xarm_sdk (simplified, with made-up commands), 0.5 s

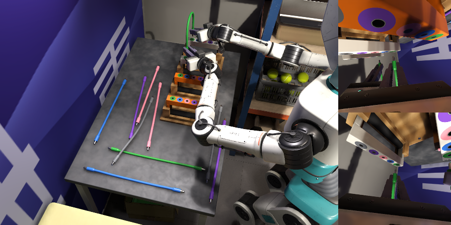R 828 -130 182, 87 -16 -47, 19 98 0, 13. L 747 -7 178, 91 -32 -25, 33 95 0, 13. Base. Camera -74 839 1120, 48 -42 -77, -66 -75 0
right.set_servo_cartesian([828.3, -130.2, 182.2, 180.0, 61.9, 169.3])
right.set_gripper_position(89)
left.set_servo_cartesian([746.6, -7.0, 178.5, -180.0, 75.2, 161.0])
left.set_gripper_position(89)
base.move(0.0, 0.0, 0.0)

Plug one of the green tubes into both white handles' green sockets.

right.set_servo_cartesian([827.6, -128.6, 169.9, 180.1, 61.9, 169.5])
right.set_gripper_position(0)
left.set_servo_cartesian([746.3, -6.5, 167.4, -180.3, 75.2, 160.6])
left.set_gripper_position(1)
base.move(0.1, 0.0, 0.0)
